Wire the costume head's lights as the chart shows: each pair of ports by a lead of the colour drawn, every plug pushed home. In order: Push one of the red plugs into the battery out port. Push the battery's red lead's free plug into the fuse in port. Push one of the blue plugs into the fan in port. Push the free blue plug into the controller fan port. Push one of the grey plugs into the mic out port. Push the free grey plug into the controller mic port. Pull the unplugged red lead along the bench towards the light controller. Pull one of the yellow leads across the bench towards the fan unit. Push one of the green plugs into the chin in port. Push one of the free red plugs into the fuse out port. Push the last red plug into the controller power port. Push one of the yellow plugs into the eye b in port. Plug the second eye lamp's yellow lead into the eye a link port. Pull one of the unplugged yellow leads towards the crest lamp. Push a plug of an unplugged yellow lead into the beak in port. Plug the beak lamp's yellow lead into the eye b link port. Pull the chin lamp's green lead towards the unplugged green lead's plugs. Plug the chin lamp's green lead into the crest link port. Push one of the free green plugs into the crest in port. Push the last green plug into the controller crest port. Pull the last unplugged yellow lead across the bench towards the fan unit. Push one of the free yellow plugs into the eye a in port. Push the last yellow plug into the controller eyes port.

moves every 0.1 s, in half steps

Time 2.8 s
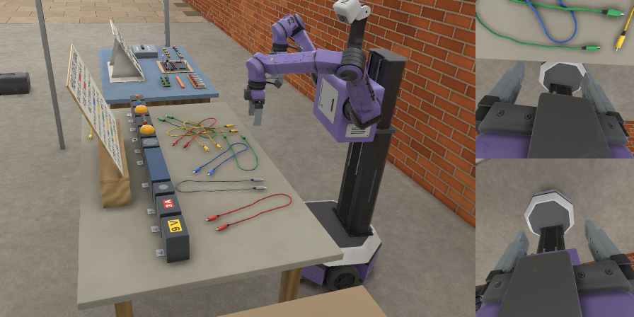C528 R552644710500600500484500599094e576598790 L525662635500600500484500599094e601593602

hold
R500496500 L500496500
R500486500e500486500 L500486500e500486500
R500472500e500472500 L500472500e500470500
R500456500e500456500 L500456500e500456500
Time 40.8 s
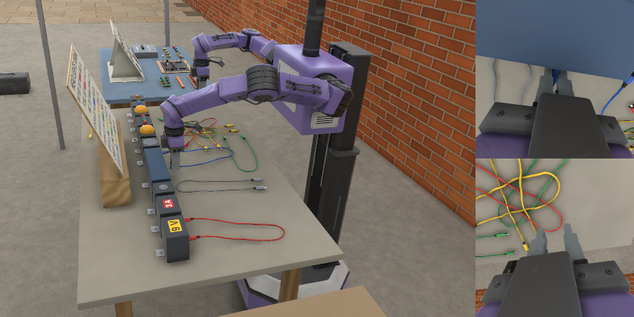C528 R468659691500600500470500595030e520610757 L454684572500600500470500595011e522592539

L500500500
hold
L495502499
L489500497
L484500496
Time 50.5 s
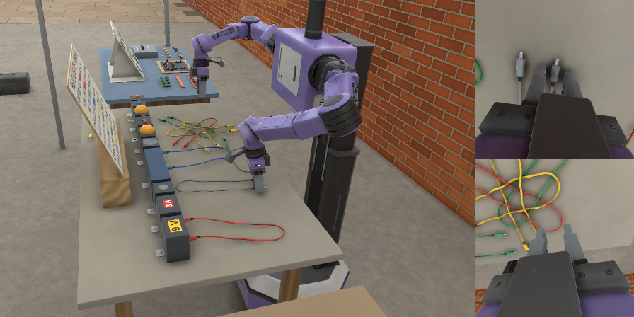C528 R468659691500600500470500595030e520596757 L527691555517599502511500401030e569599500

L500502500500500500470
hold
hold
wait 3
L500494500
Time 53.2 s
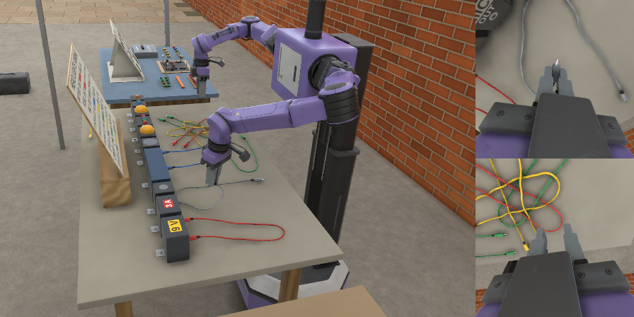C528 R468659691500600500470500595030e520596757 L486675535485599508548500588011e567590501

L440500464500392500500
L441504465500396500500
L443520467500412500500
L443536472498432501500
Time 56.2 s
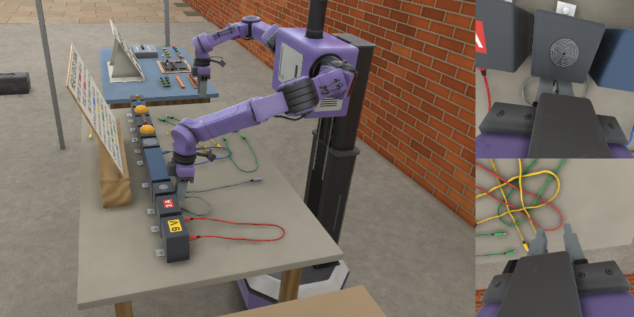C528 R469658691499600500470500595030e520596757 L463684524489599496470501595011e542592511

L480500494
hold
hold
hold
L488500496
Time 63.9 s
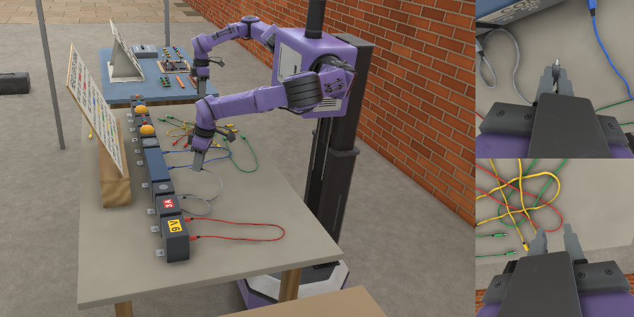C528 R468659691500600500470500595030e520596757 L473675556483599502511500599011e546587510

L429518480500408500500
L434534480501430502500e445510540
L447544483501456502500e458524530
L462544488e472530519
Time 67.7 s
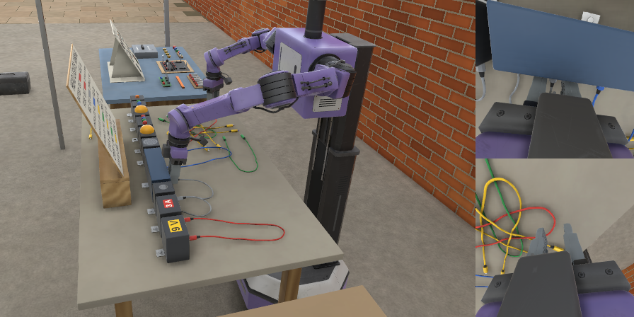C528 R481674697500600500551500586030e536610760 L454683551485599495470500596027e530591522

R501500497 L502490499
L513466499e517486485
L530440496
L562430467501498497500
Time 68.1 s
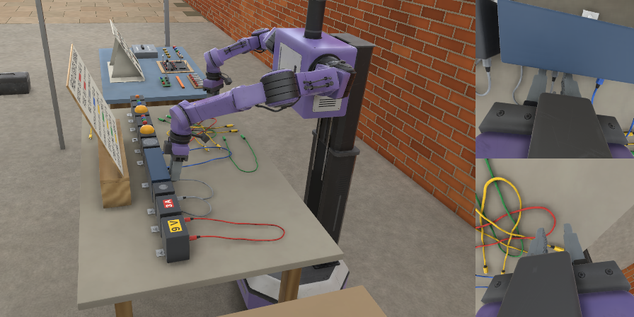C528 R481674697500600500551500586030e535610760 L456679550484599495471500596027e533588519

L592438432501498495500
L612454404502500492500e624480422
L621468391502500492500e641500424
L624476385502500492500e647518434
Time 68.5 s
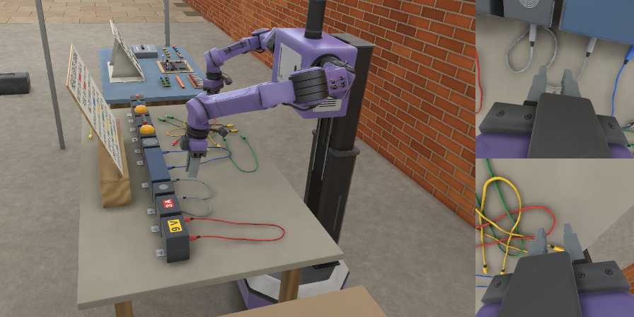C528 R481674697500600500551500586030e535610760 L474669536487599496470500595027e552584507

L626478384502500492503e651528448
L626478384504500491500e655540462
L626478384504500491500
L626480384501500490500
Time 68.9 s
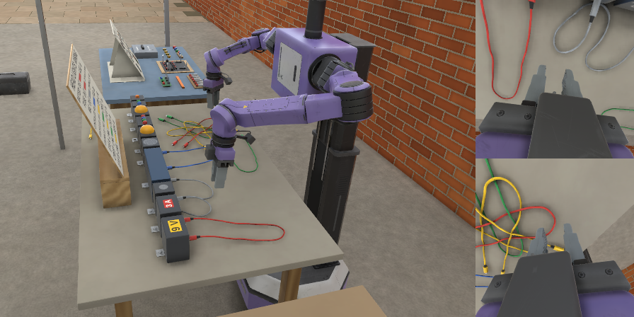C528 R481674697500600500551500586030e535610760 L495665516491600497470500595030e580590499

R500500500 L626480384501500490500
L626480384501500490500
L624480385502500492500
L619480388502500492500
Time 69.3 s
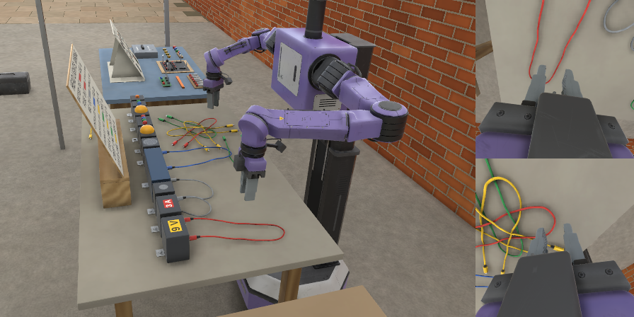C528 R481674697500600500551500586030e535610760 L514662498495600498470500595030e603604502

L610482396502500492500
L588486418502500492500
L562490441500500493500
L534494468
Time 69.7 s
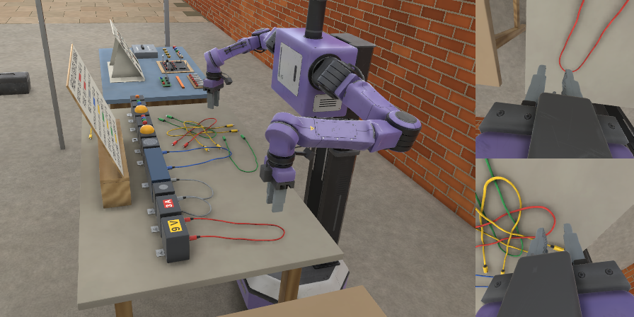C528 R481674697500600500551500586030e535610760 L533658481499600500470499596030e613611507

hold
L505500497
hold
hold
R500522500500506500496
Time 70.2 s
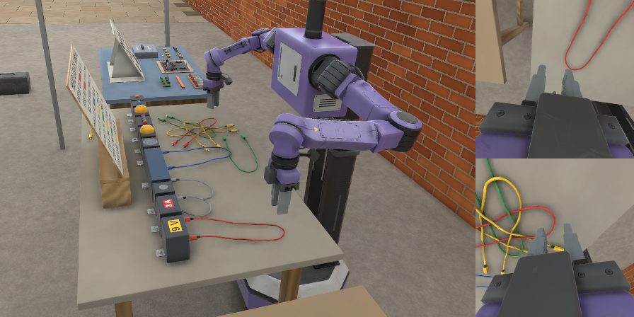C528 R481674697500600500551500586030e535610760 L535658479500600500470500596030e613611507

R502546499498510501492
R502570499500514500500
R502578499500512500500
R502568499500508500500
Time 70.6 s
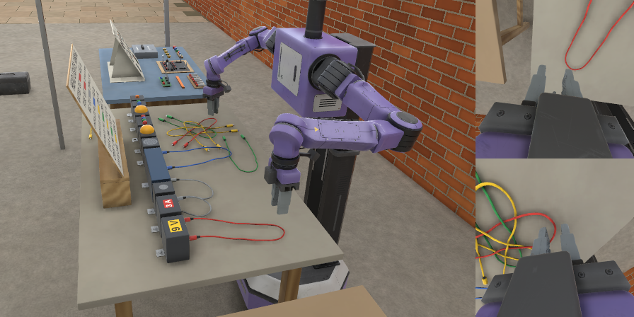C528 R481683697500600500556500583022e532608760 L535658479500600500470500596030e614611507

R500552500
R500532500498502501500
R500518500
hold
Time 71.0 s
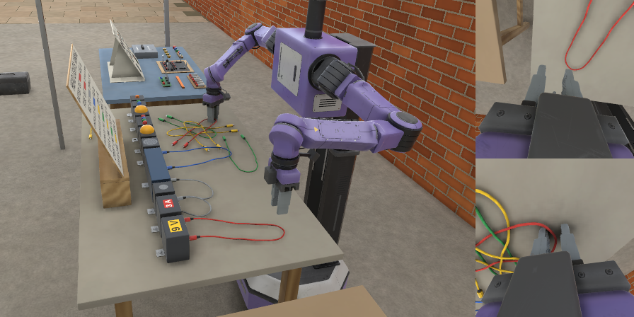C528 R481692697500600500558500581022e528605759 L535658479500600500470500596030e614611507

hold
hold
R500500500500500500478
hold
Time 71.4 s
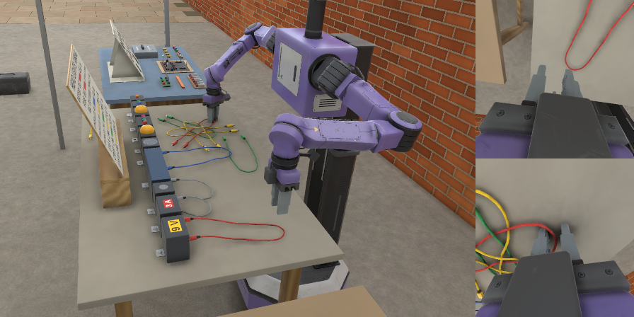C528 R481692697500600500558501581022e528605759 L535658479500600500470500596030e613611507

hold
hold
hold
hold
R506484513
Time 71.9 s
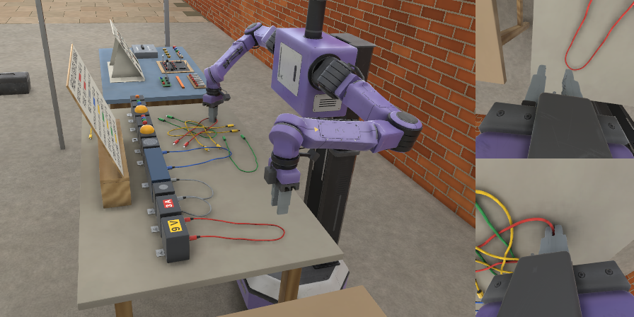C528 R481692697500600500558501581003e528605759 L535658479500600500470500596030e613611507

R512470530500498500500
R521466553
R528474572500496500500e626568499
R529478583502496499500e624554492
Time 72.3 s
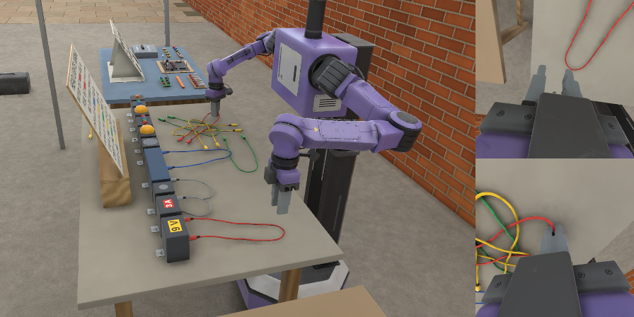C528 R484687704499600499557502582003e545615760 L535658479500600500470500596030e613611507

R530480587502496499500e614540484
R528478588502496499500
R526476589502496499500
R521470592
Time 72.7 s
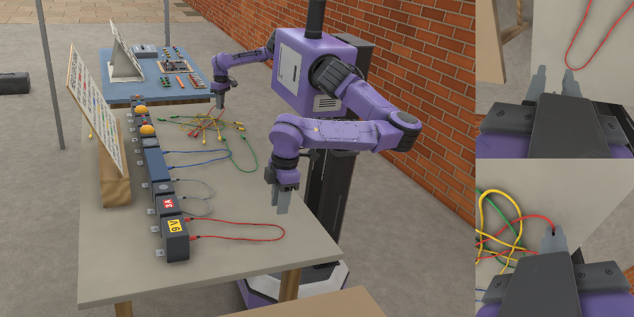C528 R489683719500600499555501583003e564621757 L535658479500600500470500596030e613611507

R514466592502498499500e561504484
R508460594e546502486
R504454591503498501500e530500488
R499446590e518492496
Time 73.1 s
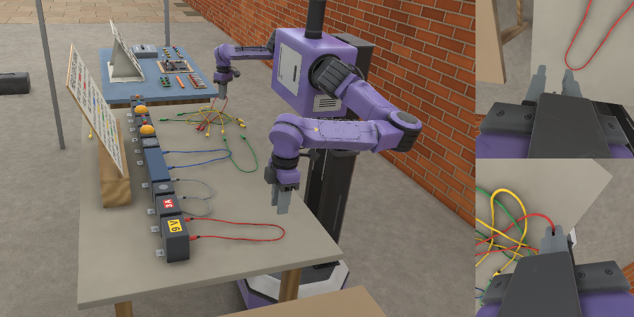C528 R491676735500600499554501584003e573621755 L535658479500600500470500596030e613611507

R495440585e508488502
R488426573504498502500e495482508
R480412556506498506500e490480511
R472398531506498510500
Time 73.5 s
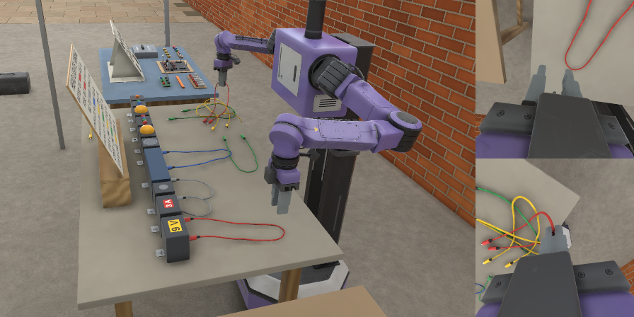C528 R489664749498600501553500585003e573619755 L535658479500600500470500596030e613611507

R466392509507496512500
R462388488508496514500
R459388476508496514500
R460388468508496514500e456462520
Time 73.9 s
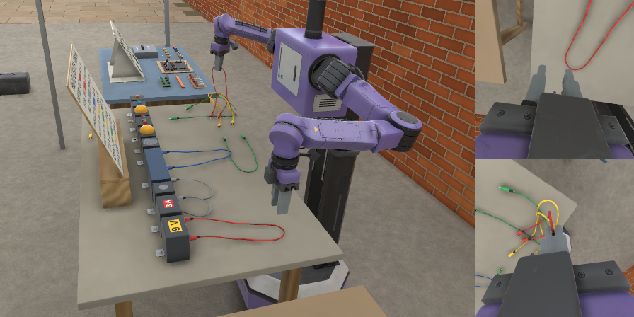C528 R483644748490599505552501586003e568612759 L535658479500600500470500596030e613611507

R460388468508494514500e448464518
R460388468509494515500
R460388468509496515500
R460388468509496515500
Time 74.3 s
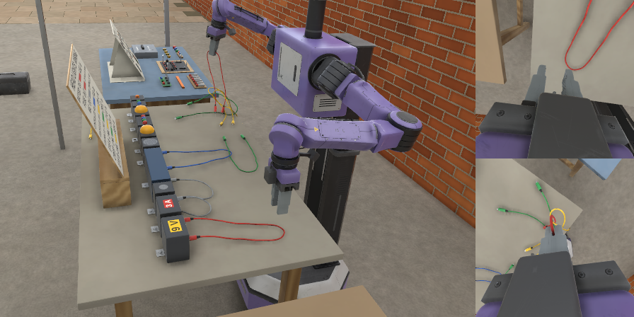C528 R476625743481598510549500587003e559605762 L535658479500600500470500596030e613611507

R462392469507496515500
R467412473505496511500
R477434481503498510500
R487464489503498505500
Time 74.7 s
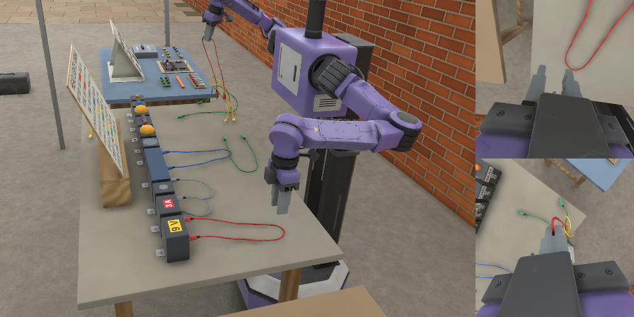C528 R470608738474596513547500588003e549598763 L535658479500600500470500596030e613611507

R495484496
hold
hold
hold
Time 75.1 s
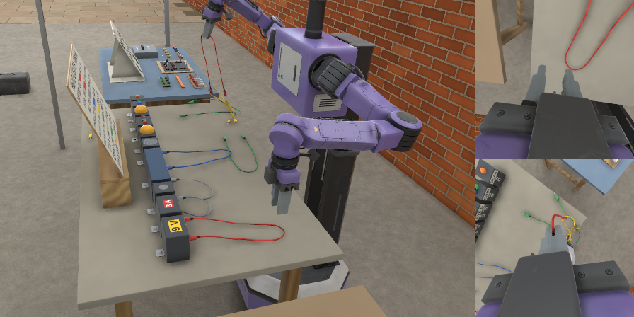C528 R469606738473595514547500588003e548598763 L535658479500600500470500596030e613611507

hold
hold
hold
hold
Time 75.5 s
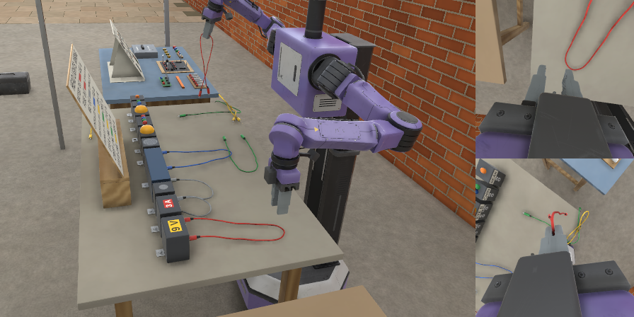C528 R469606738473595514547500588003e548598763 L535658479500600500470500596030e613611507

hold
hold
hold
hold
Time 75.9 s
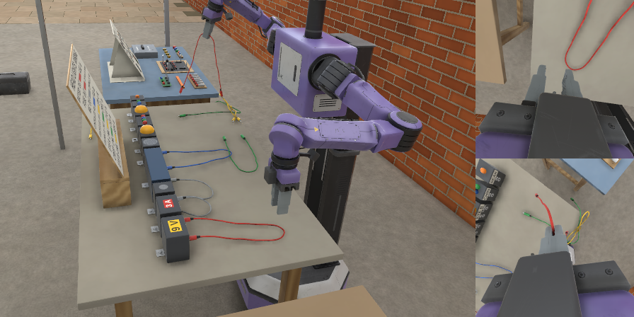C528 R469606738473595514547500588003e548598763 L535658479500600500470500596030e614611507

hold
hold
hold
hold
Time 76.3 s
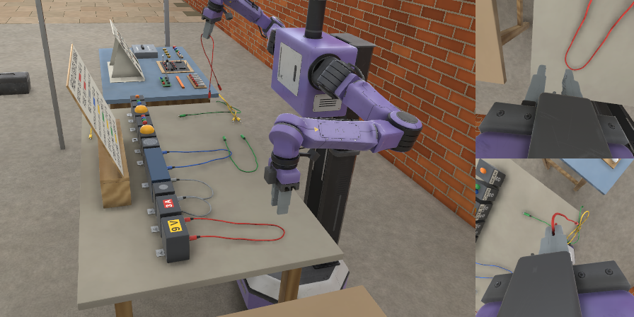C528 R469606738473595514547500588003e548598763 L535658479500600500470500596030e614611507

hold
hold
hold
hold
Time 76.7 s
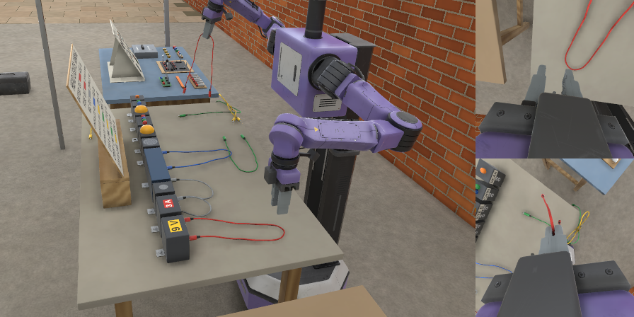C528 R469606738473595514547500588003e548598763 L535658479500600500470500596030e614611507

hold
hold
hold
hold
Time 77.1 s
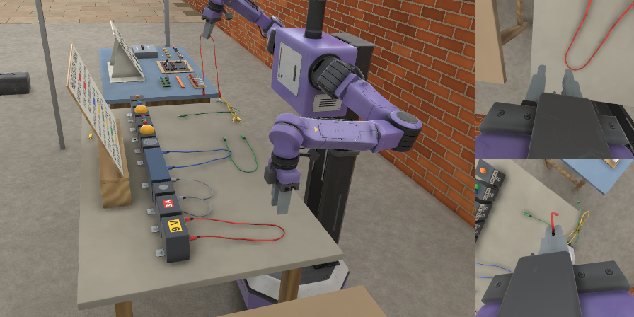C528 R469606738473595514547500588003e548598763 L535658479500600500470500596030e614611507

hold
hold
hold
hold
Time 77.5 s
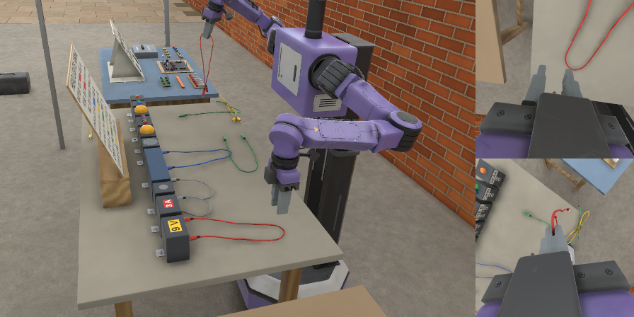C528 R469606738473595514547500588003e548598763 L535658479500600500470500596030e614611507

hold
hold
hold
hold
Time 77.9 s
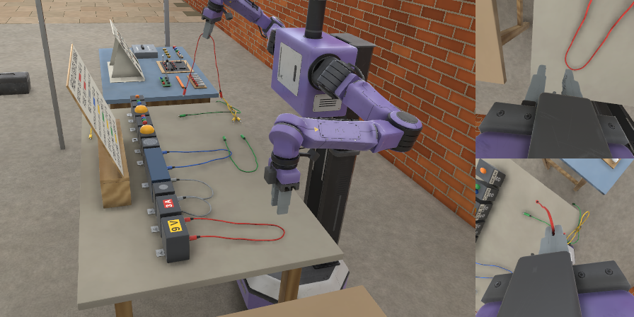C528 R469606738473595514547500588003e548598763 L535658479500600500470500596030e614611507

hold
hold
hold
hold
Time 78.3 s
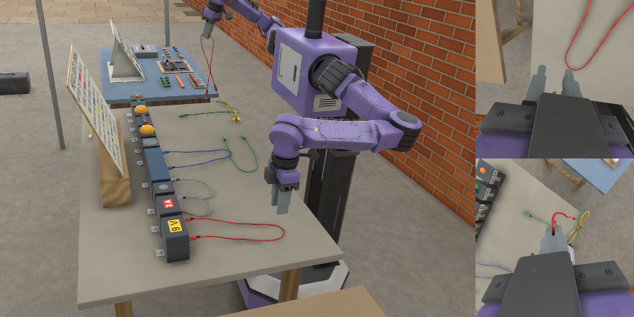C528 R469606738473595514547500588003e548598763 L535658479500600500470500596030e614611507

hold
hold
hold
hold
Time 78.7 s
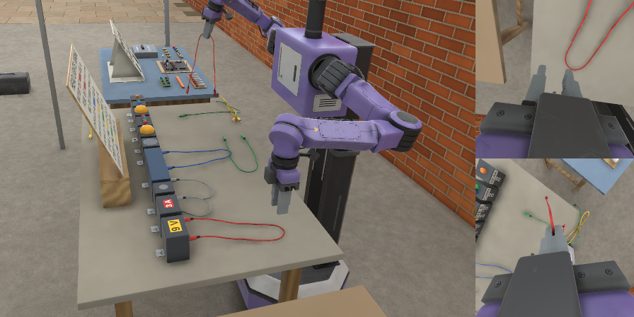C528 R469606738473595514547500588003e548598763 L535658479500600500470500596030e614611507

hold
hold
hold
hold
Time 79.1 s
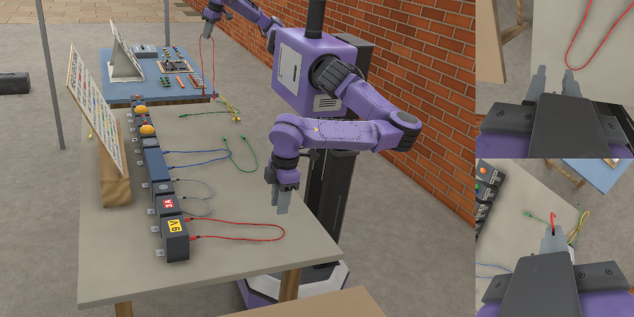C528 R469606738473595514547500588003e548598763 L535658479500600500470500596030e614611507

hold
hold
hold
hold
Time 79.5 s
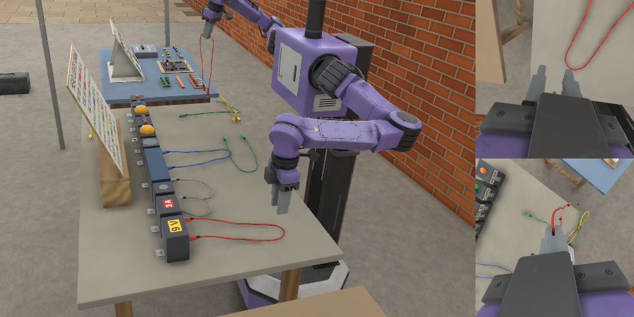C528 R469606738473595514547500588003e548598763 L535658479500600500470500596030e614611507

hold
hold
hold
hold
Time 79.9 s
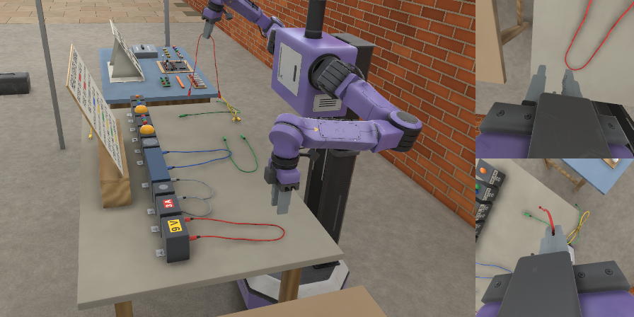C528 R469606738473595514547500588003e548598763 L535658479500600500470500596030e614611507

hold
hold
hold
hold
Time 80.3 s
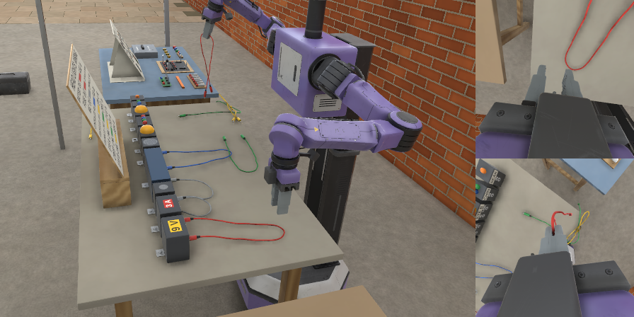C528 R469606738473595514547500588003e548598763 L535658479500600500470500596030e614611507

hold
hold
hold
hold
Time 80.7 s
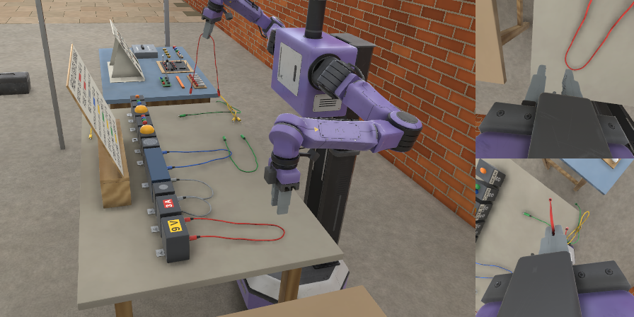C528 R469606738473595514547500588003e548598763 L535658479500600500470500596030e614611507

hold
hold
hold
hold
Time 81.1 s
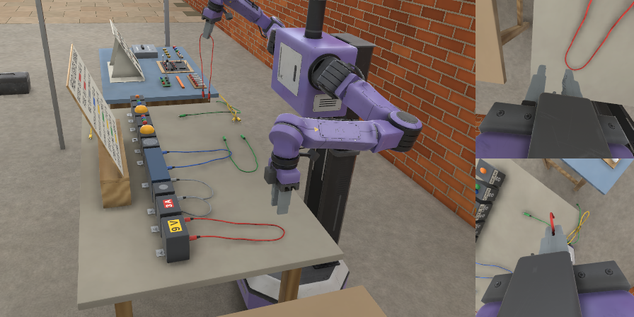C528 R469606738473595514547500588003e548598763 L535658479500600500470500596030e614611507

hold
hold
hold
hold
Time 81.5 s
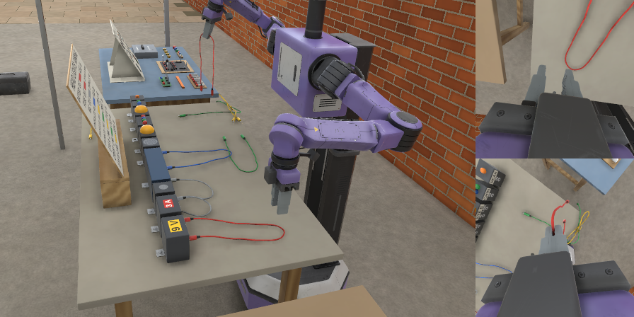C528 R469606738473595514547500588003e548598763 L535658479500600500470500596030e614611507

hold
hold
hold
hold
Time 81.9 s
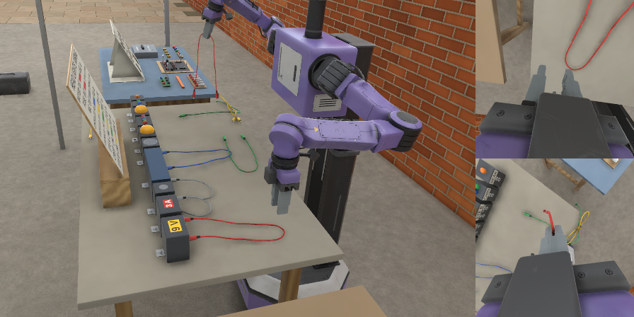C528 R469606738473595514547500588003e548598763 L535658479500600500470500596030e614611507

hold
hold
hold
hold
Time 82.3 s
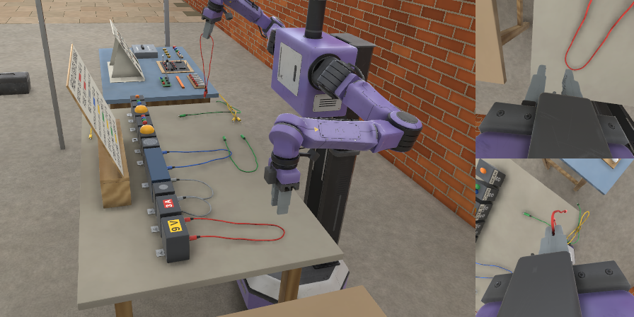C528 R469606738473595514547500588003e548598763 L535658479500600500470500596030e614611507

hold
hold
hold
hold
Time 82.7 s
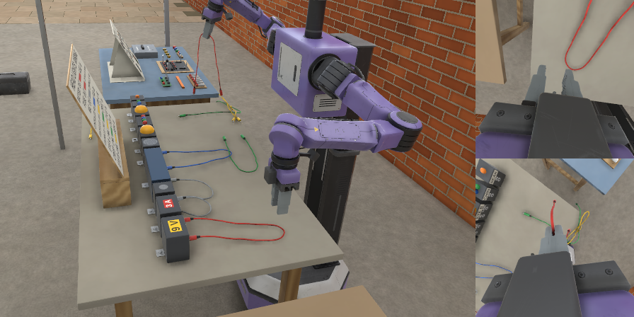C528 R469606738473595514547500588003e548598763 L535658479500600500470500596030e614611507

hold
hold
hold
hold
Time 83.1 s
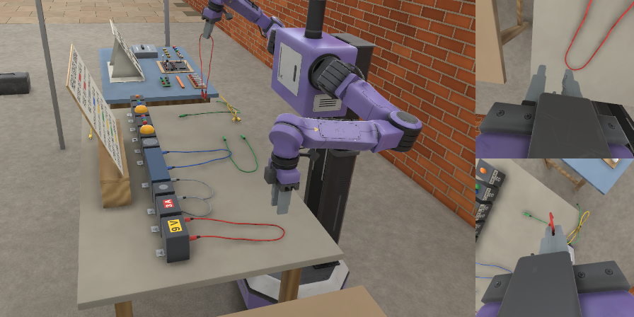C528 R469606738473595514547500588003e548598763 L535658479500600500470500596030e614611507

hold
hold
hold
hold
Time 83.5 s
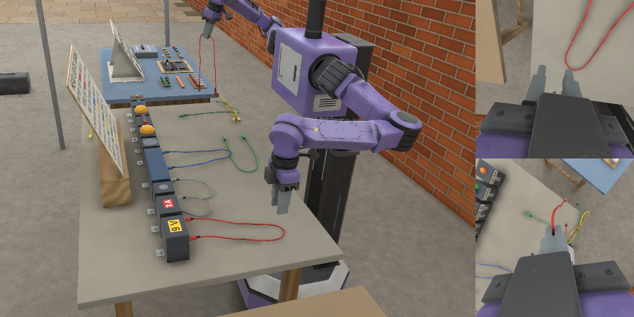C528 R469606738473595514547500588003e548598763 L535658479500600500470500596030e614611507

hold
hold
hold
hold
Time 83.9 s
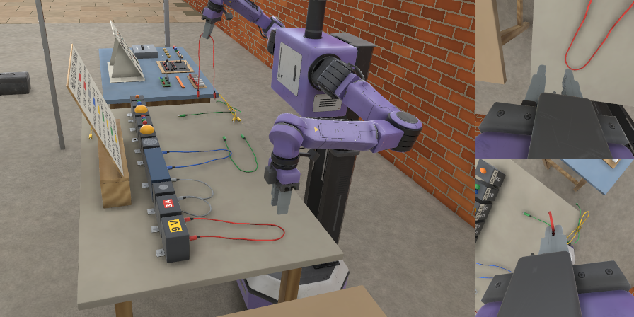C528 R469606738473595514547500588003e548598763 L535658479500600500470500596030e614611507

hold
hold
hold
hold
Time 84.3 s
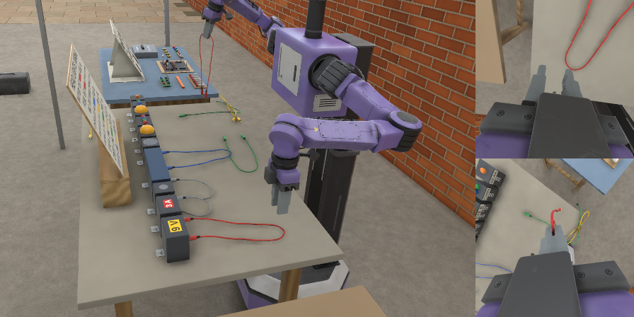C528 R469606738473595514547500588003e548598763 L535658479500600500470500596030e614611507

hold
hold
hold
hold
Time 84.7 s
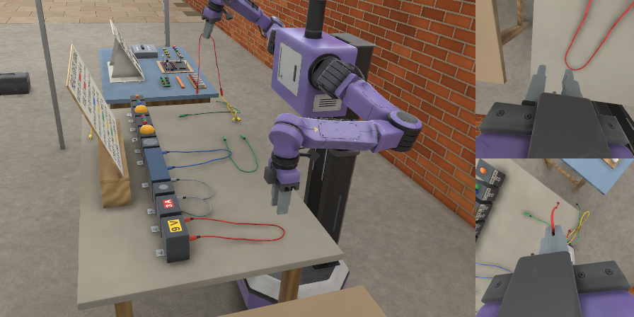C528 R469606738473595514547500588003e548598763 L535658479500600500470500596030e614611507

hold
hold
hold
hold
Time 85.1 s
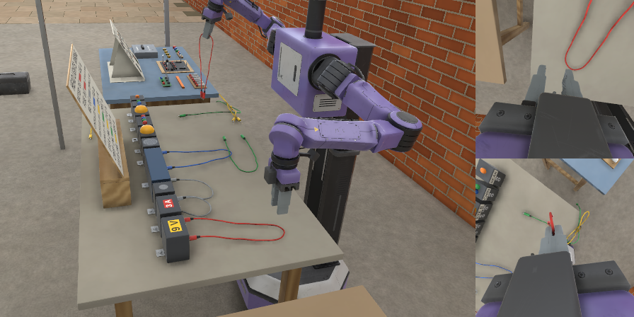C528 R469606738473595514547500588003e548598763 L535658479500600500470500596030e614611507

hold
hold
hold
hold
